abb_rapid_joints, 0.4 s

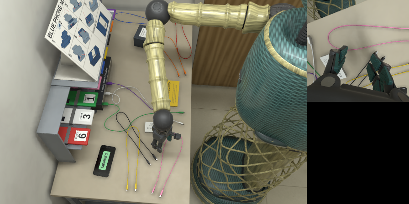R joints 88 4 68 109 80 70 136, 487 215 75, -1 0 -100, 47 88 0, 65. Torso joints 814. Base. Camera 417 798 1396, 10 -52 -85, -98 -19 0
MoveAbsJ [87.8,3.8,67.7,109.3,80.5,69.7,135.9], vmax, fine, tool0;
g_MoveTo 65.1;
Set_torso [814.2];
Set_base [0.0,0.0,0.0];

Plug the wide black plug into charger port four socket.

MoveAbsJ [85.9,1.9,69.3,101.2,81.4,70.0,144.9], vmax, fine, tool0;
Set_torso [813.2];
